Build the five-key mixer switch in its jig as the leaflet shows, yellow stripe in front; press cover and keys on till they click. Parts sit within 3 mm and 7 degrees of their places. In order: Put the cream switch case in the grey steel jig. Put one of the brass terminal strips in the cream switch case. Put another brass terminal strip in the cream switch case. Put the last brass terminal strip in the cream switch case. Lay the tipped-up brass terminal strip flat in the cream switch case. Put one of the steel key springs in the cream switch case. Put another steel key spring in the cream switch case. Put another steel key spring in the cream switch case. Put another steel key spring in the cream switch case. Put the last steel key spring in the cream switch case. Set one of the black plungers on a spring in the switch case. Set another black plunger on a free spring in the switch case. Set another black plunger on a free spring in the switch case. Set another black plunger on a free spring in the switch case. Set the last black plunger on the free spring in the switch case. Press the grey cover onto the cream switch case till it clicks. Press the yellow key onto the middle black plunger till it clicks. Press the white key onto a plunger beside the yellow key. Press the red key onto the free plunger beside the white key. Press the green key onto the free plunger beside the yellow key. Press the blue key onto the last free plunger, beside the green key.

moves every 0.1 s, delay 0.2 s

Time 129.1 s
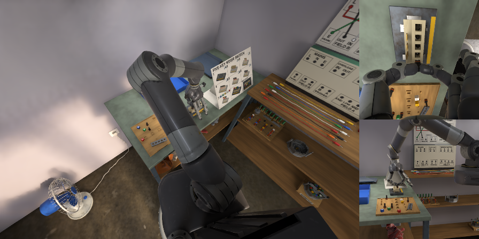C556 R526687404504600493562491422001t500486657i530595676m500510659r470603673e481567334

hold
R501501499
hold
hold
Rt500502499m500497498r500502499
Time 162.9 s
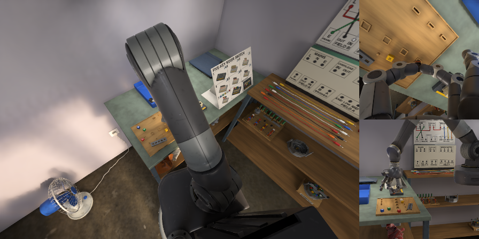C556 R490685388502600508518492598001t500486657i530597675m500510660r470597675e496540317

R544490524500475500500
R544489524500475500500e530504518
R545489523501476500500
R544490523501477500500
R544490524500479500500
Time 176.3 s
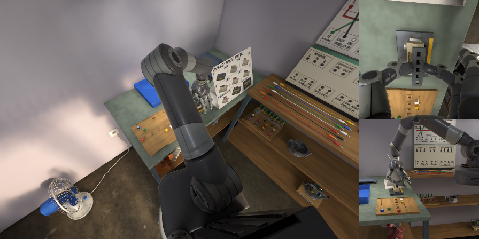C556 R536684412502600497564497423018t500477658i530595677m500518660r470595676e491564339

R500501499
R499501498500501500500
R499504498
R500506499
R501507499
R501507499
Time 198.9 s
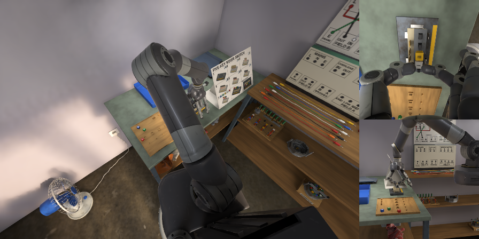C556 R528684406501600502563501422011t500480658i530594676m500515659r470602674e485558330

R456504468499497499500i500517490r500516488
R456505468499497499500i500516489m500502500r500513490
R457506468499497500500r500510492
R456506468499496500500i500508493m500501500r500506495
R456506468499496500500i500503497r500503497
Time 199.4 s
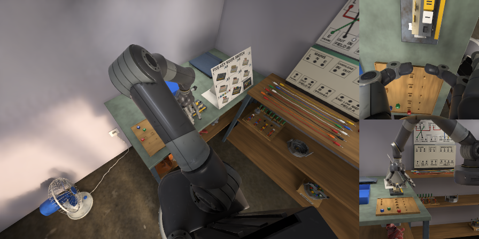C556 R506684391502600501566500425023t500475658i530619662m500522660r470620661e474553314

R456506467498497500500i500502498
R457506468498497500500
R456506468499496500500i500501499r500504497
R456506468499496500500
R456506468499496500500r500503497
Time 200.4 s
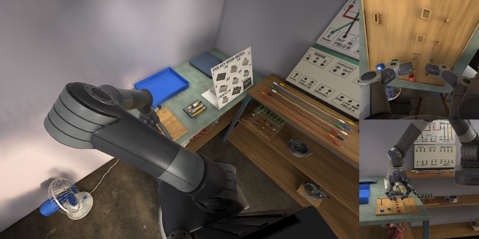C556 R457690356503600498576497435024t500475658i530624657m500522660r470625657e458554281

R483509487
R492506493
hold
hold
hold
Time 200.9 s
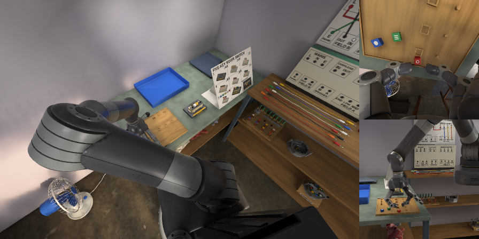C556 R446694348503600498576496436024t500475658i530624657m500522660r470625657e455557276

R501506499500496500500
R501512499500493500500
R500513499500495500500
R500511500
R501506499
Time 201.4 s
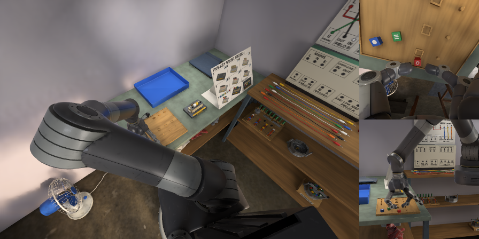C556 R446697348503600498580496441024t500475658i530624657m500522660r470625657e454558278

hold
hold
Rt500505500m500496500
R500501499m500495500
Rt500505500m500495500
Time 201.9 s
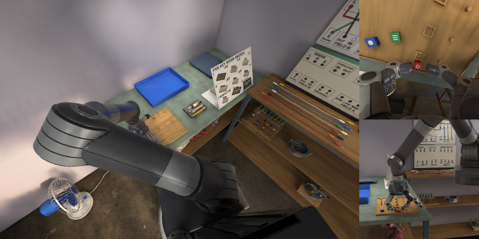C556 R446699348503600498581496441024t500475658i530624657m500522660r470625657e454559279

Rt500504500m500495500
Rt500503500m500495500
Rt500503500m500495500
Rt500504500m500495500
Rt500500499m500499499
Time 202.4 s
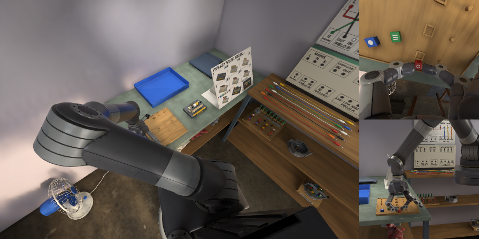C556 R446699348503600498581496441010t500481658i530624657m500515660r470625657e454559279

Rt500501498i500498502m500496497r500497502
Rt500502497i500495504m500495496r500493506
R501499500t500503498i500493506m500495497r500493506
R505491503t500504498i500492506m500494498r500493506
R511483507i500492506r500492506
R525483515500502501500t500505498i500492506m500493497r500492506
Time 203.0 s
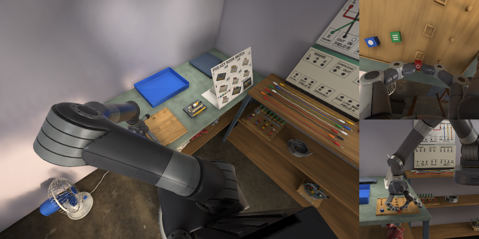C556 R446698349503600498581496441009t500481658i530619661m500513659r470619662e455558279

R537487523500503501500i500492505m500492496r500492505
R542491528500503500500t500506498i500492505r500492505
R543492530500504500500i500492505r500492505
R544493529500505500500i500492505r500492505
R544493529501505500500i500492504r500492504
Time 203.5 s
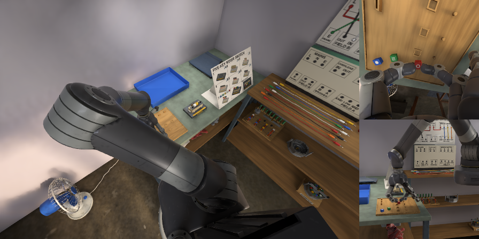C556 R463690360502600498578497438008t500481658i530607669m500513660r470607670e462552290

R543493529501505499500i500491504
R543493529500505499500e508508531
R543493529500505500500i500496502r500496502e510508532
R544493529501505500500e512508533
R544493528501505500500
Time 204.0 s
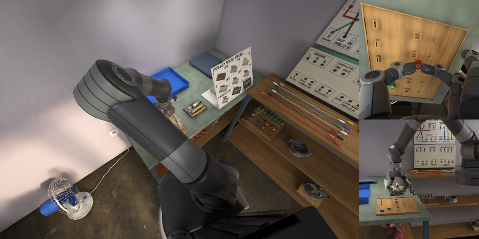C556 R487686377502600498572497430008t500482659i530596675m500513660r470598675e469552306

R543493528501505500500
R543493529501504500500
R543493529501504500500
R540494527501503500500
R534496523501503500500
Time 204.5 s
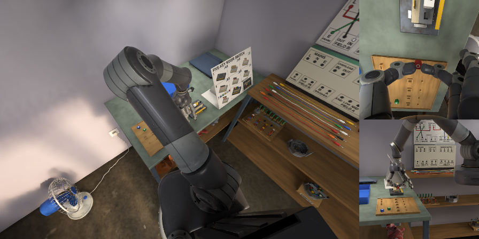C556 R511682394501600498565498424008t500482659i530594676m500513660r470594677e479555322

R526500516
R518504510
R508503505
R502501501
hold
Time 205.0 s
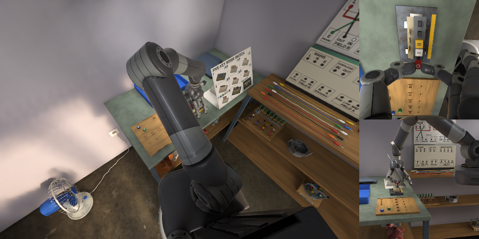C556 R526682404501600499563498422008t500482659i530594676m500513660r470594677e485558330

R500500498500500500500
hold
hold
R500501498503499497500
R499502498505498494500
R499501497504498496500
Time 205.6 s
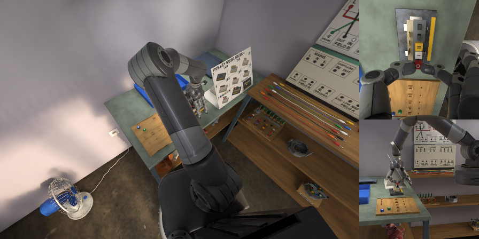C556 R526682404502600499563498422008t500482659i530594676m500513660r470594677e484558329

hold
hold
hold
hold
R500501499
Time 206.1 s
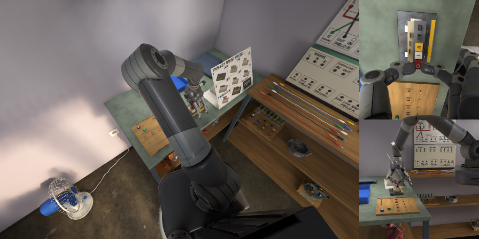C556 R526682404507600504564499424008t500482659i530594676m500513660r470594677e482558327

hold
R500502499
hold
hold
R500500499
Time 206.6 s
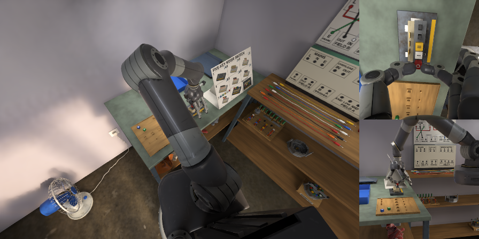C556 R526683404507600504564499424008t500482659i530594676m500513660r470594677e482558327

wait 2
R501501500501500499500
hold
R501503499
R501505499
R500506499
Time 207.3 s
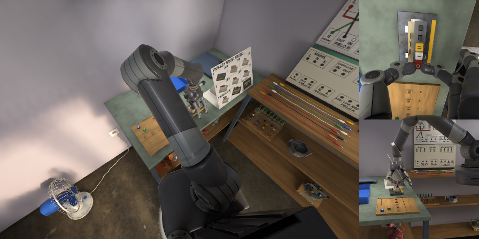C556 R526683404508600505564499424008t500482659i530594676m500513660r470594677e481558327

R500505499
R501505499
R501505499
R501505499
hold
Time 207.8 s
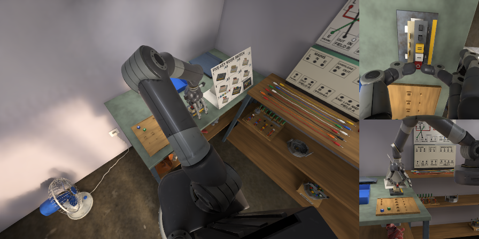C556 R526685404507600505564499423008t500482659i530594676m500513660r470594677e481560328

hold
R500504498
hold
hold
hold
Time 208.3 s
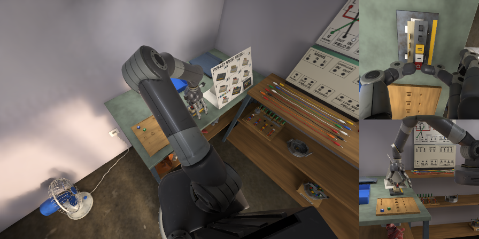C556 R526686404507600505564499424008t500482658i530594676m500513660r470594677e481560329

R501503499
hold
hold
hold
hold
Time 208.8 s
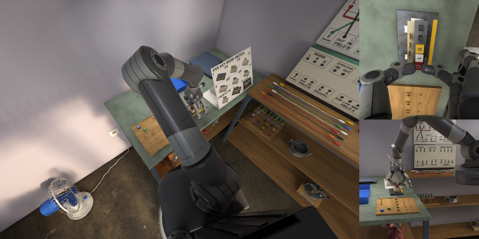C556 R526686404507600505564499423008t500482658i530594676m500513660r470594677e481560329

Rt500505497m500494498
R500501499t500502499m500497499
R500500499t500499500m500501500
R500499498
R495494496t500498500m500502500
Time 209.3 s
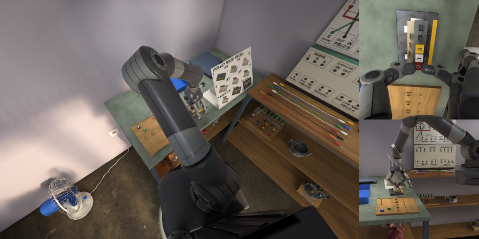C556 R526686404507600505564499423008t500482658i530594676m500513660r470594677e481560328

R487490493t500496500m500503500
R472494486t500493500i500511494m500508500r500511494
R459501479499500501500t500495500i500520489r500517491
R453505476i500520488r500517490
R452506476498500501500i500515490r500516489
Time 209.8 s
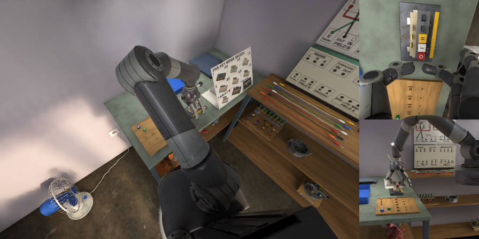C556 R517683400507600505564499423019t500477658i530600674m500519660r470599674e475557320

R452507477i500511492r500514489
R453507477498500501500i500508494r500511491
R453507476498500502500i500506495
R452507476498500502500t500501500r500503497
R452507476i500502498r500502499
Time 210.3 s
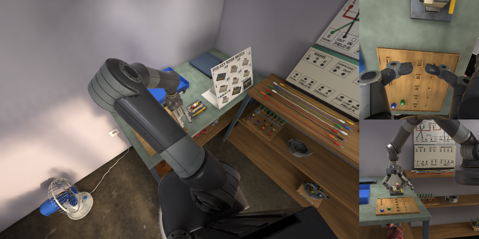C556 R490686387505600502564498423024t500475658i530622659m500522660r470622659e465557306

R451507476498500501500
R452507476
R454507477498499502500
R457506479
R462507481499500501500
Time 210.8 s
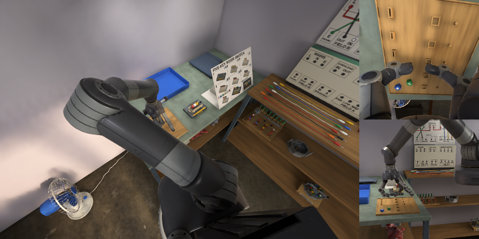C556 R463690374504600499564497423023t500476658i530624657m500522660r470625657e456561293

R471509485
R482509490
R492505496
hold
hold
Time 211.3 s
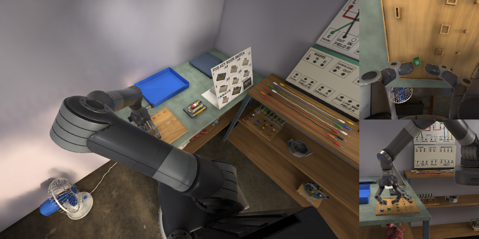C556 R446694366503600497564496424023t500476658i530624657m500522660r470624658e452565288

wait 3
R501500499
hold
R501500499
hold
hold
R501506499t500498500m500502500
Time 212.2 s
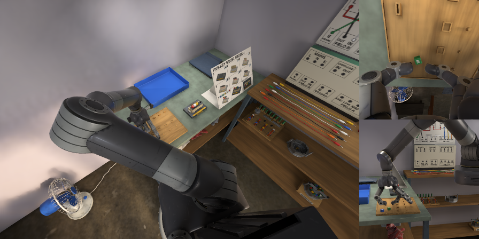C556 R446694366502600497564496424023t500476658i530624657m500522660r470624658e452564288

R501512499
R501513499
R501511499
R501506499
hold
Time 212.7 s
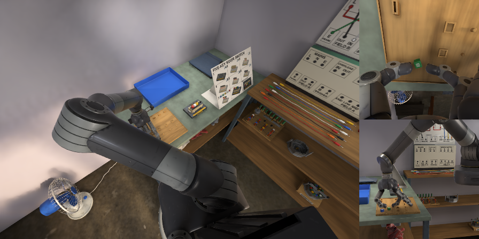C556 R447699366502600497564496424027t500474658i530624657m500524660r470624658e451567289

hold
Rt500505500m500495500
Rt500506500
Rm500495500
Rt500504500m500495500
Rt500503500m500495500
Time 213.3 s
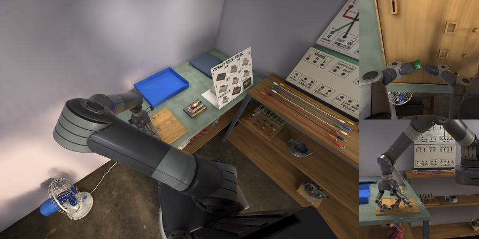C556 R447699366502600497564496424019t500478658i530624657m500520660r470624658e451567289

Rt500503500m500495500
Rt500504499m500495499
Rt500504499m500495500
Rt500500499m500498499
Rt500502498i500497503m500495497r500498501
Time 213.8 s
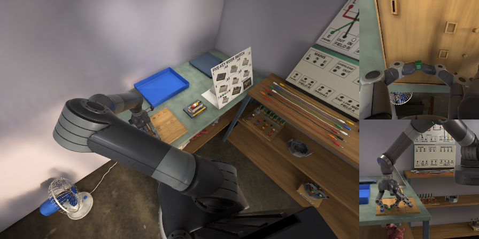C556 R447699366502600497564496424010t500482659i530624657m500514661r470624658e451567289

Rt500504497i500493506m500493495r500494505
Rt500502498i500493506m500496497r500493506
R502500500t500504498i500492506m500494497r500496503
R506494502i500492506r500497502
R514487506t500505498i500492506m500493497r500496503
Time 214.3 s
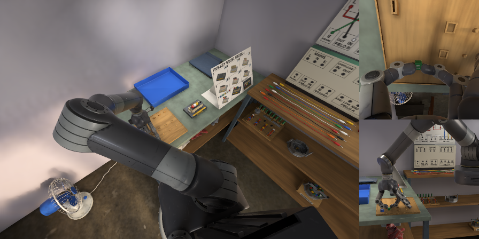C556 R447699366502600497564496424009t500481658i530617663m500513660r470615665e451567290

R527485513t500505497i500492505r500493505e507495514
R538488518i500492505m500492496r500493505
R543490521i500492505r500496502
R544490522500501500500i500492505r500498501
R545490522i500492504r500498501
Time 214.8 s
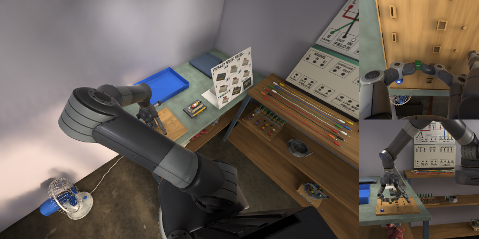C556 R463692374502600497564497424008t500482658i530605671m500513660r470607671e456562296

R545490522i500495502r500495503
R545490522
R545491521501500500500i500497501r500496502
R544491522
R544490522501501500500r500498501
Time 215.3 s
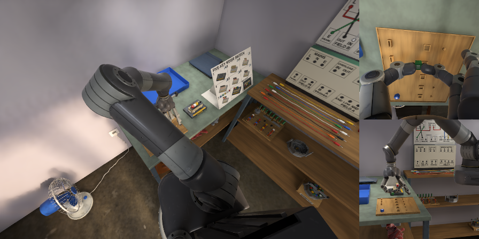C556 R487687387502600498564497423008t500482658i530597675m500513660r470602673e466558310

R545490522r500497501
R545490522
R545491521r500497501
R544491522r500496502
R545491522
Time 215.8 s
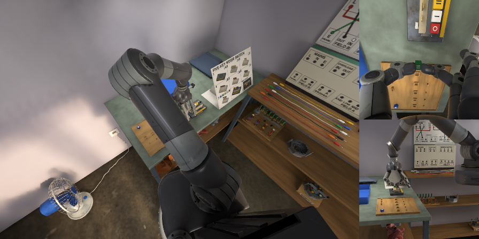C556 R512681400502600498563498423008t500482658i530595676m500513660r470598675e478557324

R544491521
R540496519501501500500
R534502516
R523509510
R511514504
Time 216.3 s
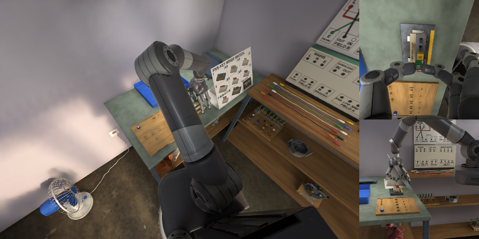C556 R535678412502600498563498422008t500482658i530595676m500513660r470595677e491561336

R503510501
hold
hold
hold
hold
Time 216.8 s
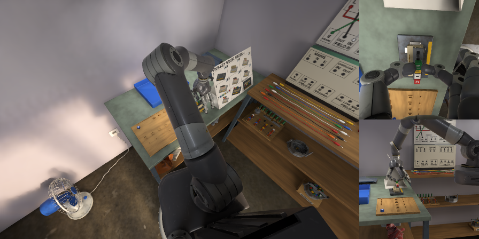C556 R538682413502600499563498422008t500482658i530595676m500513660r470595677e492563339

hold
R500502498501500500500
R499503498502500500500
hold
hold
hold
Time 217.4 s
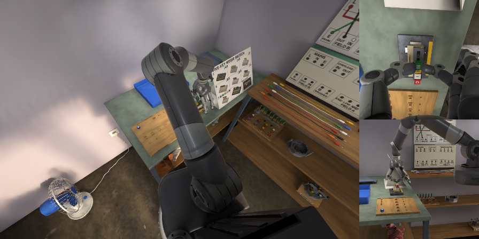C556 R537682413502600500563499422008t500482658i530595676m500513660r470595677e492563338

R501501500500501500500
hold
R500503500
R500504499
R500505499
R500505499
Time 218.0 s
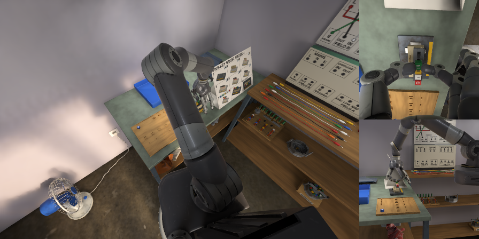C556 R537683413502600500562499422008t500482658i530595676m500513660r470595677e492563339

R501505499
R501505499
R500504499
R500504499
R500504499
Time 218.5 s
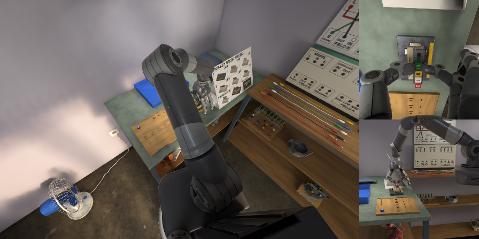C556 R537685414502600500562499421009t500482658i530595676m500513660r470595677e492565340

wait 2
Rt500503499m500496499
R500502499t500500501m500499500
Rt500498500m500501500
R499499499t500499500
R497490497t500498500m500502500
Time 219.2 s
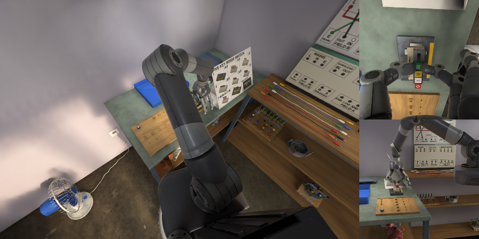C556 R537686414502600500562499421009t500481658i530595676m500513659r470595677e492565340

R493482495500498500500t500496500i500505497m500506500r500505497
R478484489500491500500t500495500i500515492m500508501r500517491
R461492483499482500500i500517491r500517491
R452499480499476499500i500520487r500516490
R451504479499473499500i500515489r500510492
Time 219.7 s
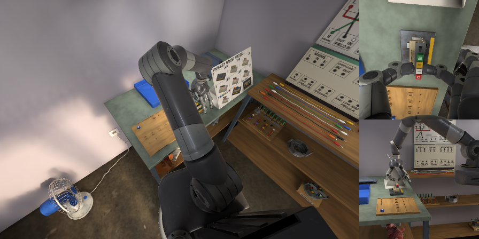C556 R530680410502600500570499428020t500477658i530604671m500520660r470605671e488558332

R451507478499470499500i500511491m500501500
R451508478499468499500i500506495r500506495
R451508478499467499500i500503497
R451508479499466499500
R451507479499465499500i500501499r500506495
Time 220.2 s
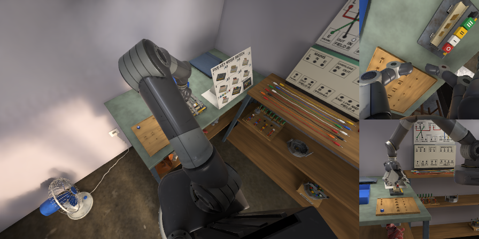C556 R502682399504600500597496477024t500475658i530623658m500522660r470615666e481551320

R451507478500464498500e486502486
R451507478501465499500i500501500e486502487
R451508478500466499500r500505496e489503490
R452508478500467499500r500505496e489504492
R451508478500468499500r500505496
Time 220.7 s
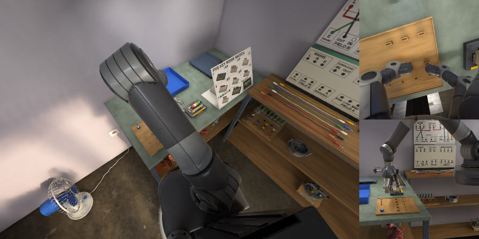C556 R475686387506600503589493544024t500475658i530625656m500522660r470618663e475549310

R451507478501470499500r500504496
R452507479501472500500
R456507480501477500500r500503497
R462508482501482500500r500503497
R471509486500489500500
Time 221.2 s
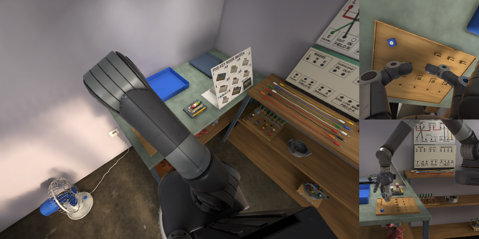C556 R448690376505600508549491587024t500475658i530625657m500522660r470621660e469551303

R482509491500495501500
R492506496500498501500r500503497
hold
hold
R501500499r500503497
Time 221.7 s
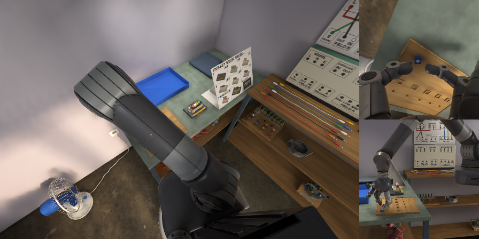C556 R436694371504600509535491593024t500475658i530625657m500522660r470620661e466554302

R500501499500499500500t500499500m500501500
R500506500497490501500r500503497
R500511500495483502500r500506494
R501512501496486502500r500507494
R500511500498493501500t500505500m500495500
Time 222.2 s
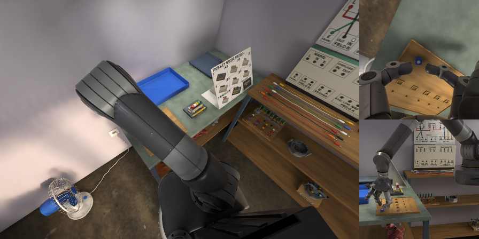C556 R436696371502600506526494596025t500474658i530625657m500523660r470618663e468554307

R500507498
Rt500505500m500495500
R501500499500500500500t500504500m500495500
Rt500503500m500495500
Rt500503500m500495500
